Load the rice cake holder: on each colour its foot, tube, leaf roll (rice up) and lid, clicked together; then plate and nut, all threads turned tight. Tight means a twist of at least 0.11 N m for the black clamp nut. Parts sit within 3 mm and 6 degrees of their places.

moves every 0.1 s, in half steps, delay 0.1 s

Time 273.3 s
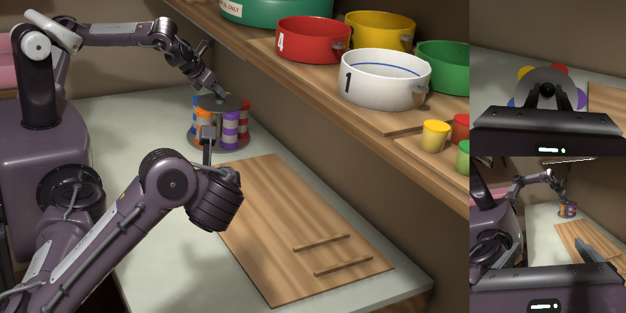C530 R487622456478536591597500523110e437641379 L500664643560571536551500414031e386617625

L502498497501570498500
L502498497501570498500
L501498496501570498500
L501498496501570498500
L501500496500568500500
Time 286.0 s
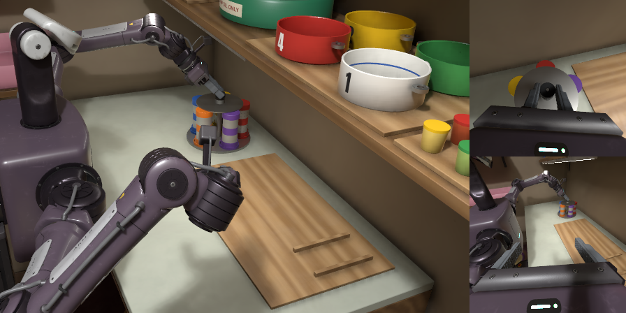C530 R487622456478536591597500523110e437641379 L500664643571571501502500400031e378626627

L501502496500564500500
L498502496500564500500
L499502494502566501500
L499502494502560501508
L501500496500536500500
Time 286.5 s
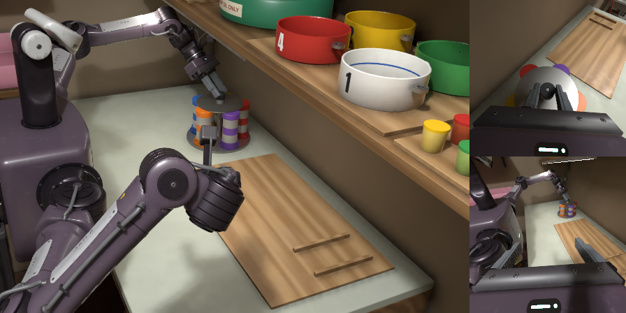C530 R487622456479536591597500523110e437641379 L500664642558571459442500418031e394619625

L500500497
hold
hold
L498500499501500498500
L498500499500496500500
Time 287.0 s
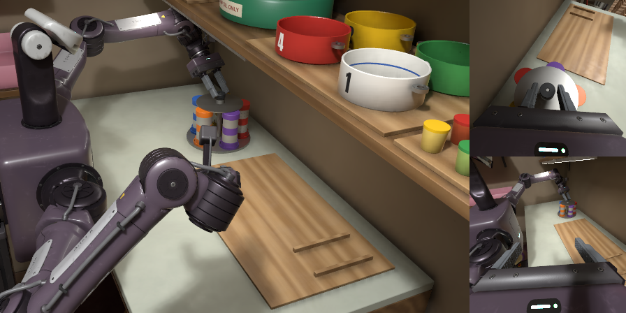C530 R487622456478536591597500523110e437641379 L500664642550571450430500428039e403616623

L500500500500468500500
L502500501500440500500
L496496505500424500500
L498494506500410500500
L501496506500400500500
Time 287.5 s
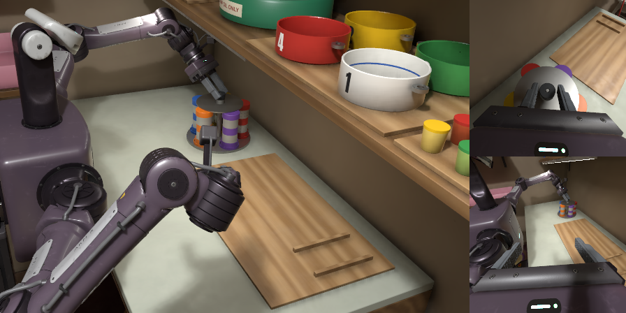C530 R487622456478536591597500523110e437641379 L500665642565571473462500408039e386625627

L501498506500396500500e487496497
L499498504502394501500
L496498505503394500500
L496500505501398498500
L496500505500408500500e626434459
